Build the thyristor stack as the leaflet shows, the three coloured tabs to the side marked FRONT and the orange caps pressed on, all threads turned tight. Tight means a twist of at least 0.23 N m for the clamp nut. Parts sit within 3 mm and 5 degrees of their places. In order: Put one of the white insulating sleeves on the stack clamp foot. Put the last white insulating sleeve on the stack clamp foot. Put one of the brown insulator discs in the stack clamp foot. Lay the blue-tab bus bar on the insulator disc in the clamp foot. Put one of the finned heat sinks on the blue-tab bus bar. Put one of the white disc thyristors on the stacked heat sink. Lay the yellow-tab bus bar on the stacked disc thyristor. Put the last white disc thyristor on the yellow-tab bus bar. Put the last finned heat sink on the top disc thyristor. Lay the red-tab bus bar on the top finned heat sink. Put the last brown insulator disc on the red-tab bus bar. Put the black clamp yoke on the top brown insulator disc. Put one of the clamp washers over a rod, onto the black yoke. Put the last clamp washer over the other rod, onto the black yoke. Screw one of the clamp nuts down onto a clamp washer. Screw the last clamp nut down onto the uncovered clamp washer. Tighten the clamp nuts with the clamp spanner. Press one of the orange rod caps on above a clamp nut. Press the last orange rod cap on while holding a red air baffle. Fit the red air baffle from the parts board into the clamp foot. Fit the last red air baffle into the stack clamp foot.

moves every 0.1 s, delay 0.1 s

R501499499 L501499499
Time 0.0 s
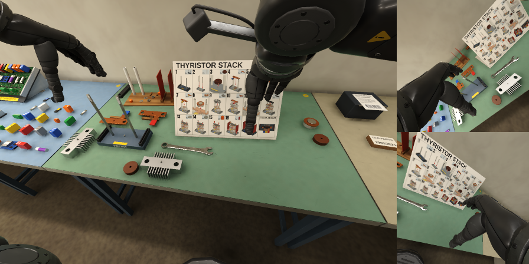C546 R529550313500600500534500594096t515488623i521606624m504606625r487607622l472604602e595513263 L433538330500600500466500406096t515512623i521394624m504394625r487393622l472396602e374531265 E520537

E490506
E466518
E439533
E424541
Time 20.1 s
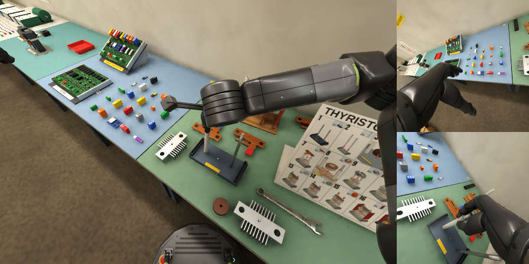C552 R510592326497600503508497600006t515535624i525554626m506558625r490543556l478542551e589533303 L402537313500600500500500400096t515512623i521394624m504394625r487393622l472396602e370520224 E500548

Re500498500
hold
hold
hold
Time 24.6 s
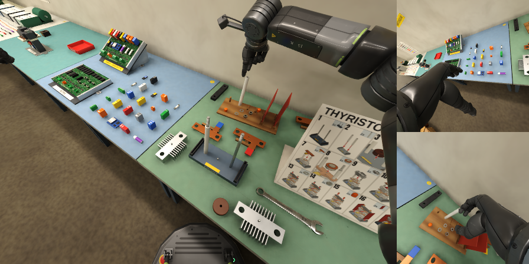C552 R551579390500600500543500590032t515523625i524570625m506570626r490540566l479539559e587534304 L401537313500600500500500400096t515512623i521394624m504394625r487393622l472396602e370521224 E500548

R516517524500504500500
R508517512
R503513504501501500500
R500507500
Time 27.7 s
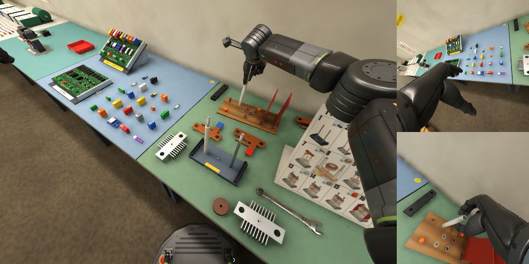C552 R556597399500600500548500588018t515530625i524563626m506563626r490540566l479539559e582544306 L402537313500600500500500400096t515512623i521394624m504394625r487393622l472396602e370520224 E500548

Rt500505500i500494500m500494500
Rt500505500i500494500m500494500
Rt500500499i500494500m500499500
Rt500503499i499498499m500498499
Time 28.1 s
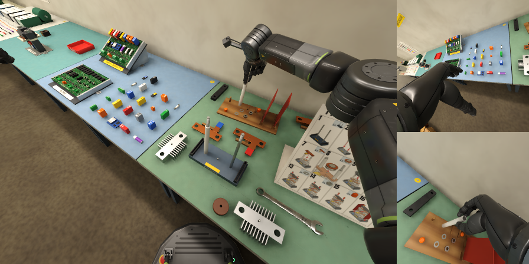C552 R556597399500600500548500588009t515533625i524557626m506558626r490540566l479539559e582544306 L402537313500600500500500400096t515512623i521394624m504394625r487393622l472396602e370520224 E500548

Rt500510497i499497498m500495497r500500499
Rt501517495i498495497m500492496r500500497l501500498
Rt501515496
Rr500500497l501501497
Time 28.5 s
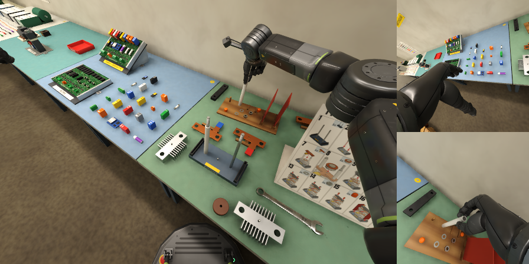C552 R556597399500600500548500588007t515534625i524556625m507557626r490540565l479539559e582544306 L402537313500600500500500400096t515512623i521394624m504394625r487393622l472396602e370520224 E500548

R501495499m499493497r500500497
R501489499r500500497l501500498
R501482499r500500497l500500498
R501478499
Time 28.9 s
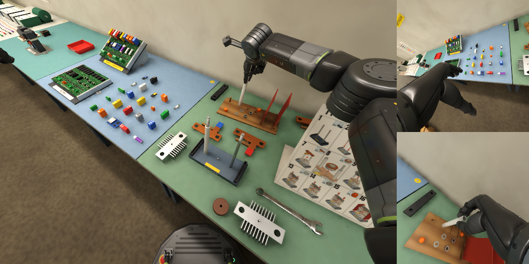C552 R556595399500600500548500588007t515534625i524556625m506557626r490540561l479540555e582542306 L401537313500600500500500400096t515512623i521394624m504394625r487393622l472396602e370520224 E500548

R501475499r500500497l500500498
R501473499
R501474499r500501497l500501498
R501479499
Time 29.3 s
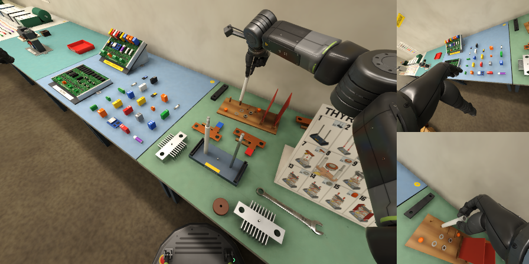C552 R556587399500600500548500588007t515534625i524556625m506557626r491540559l479540553e582539306 L401537313500600500500500400096t515512623i521394624m504394625r487393622l472396602e370520224 E500548

R500487499
R500493499
Rr499501499l500501499
hold
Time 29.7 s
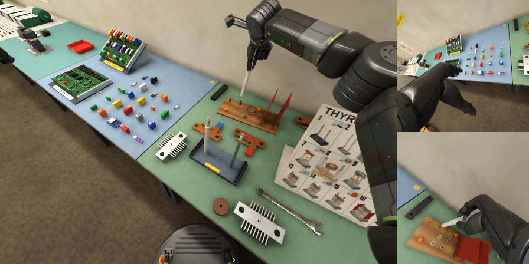C552 R556581399500600500548500588007t515534625i524556625m506557626r491541557l479541552e581536306 L402537313500600500500500400096t515512623i521394624m504394625r487393622l472396602e370520224 E500548

hold
Rr500502499
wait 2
R502489499
R502478499
R501462499
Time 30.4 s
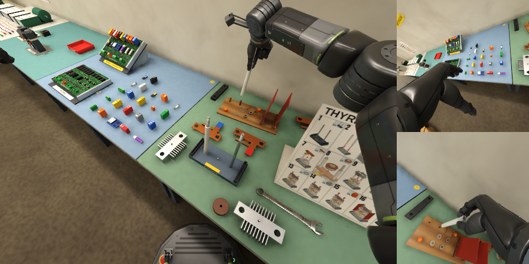C552 R556578399500600500548500588007t515534625i524556625m506557626r490543556l478542551e581535306 L402537313500600500500500400096t515512623i521394624m504394625r487393622l472396602e370520224 E500548

R500452499
R501445497
R501444494
R502444490
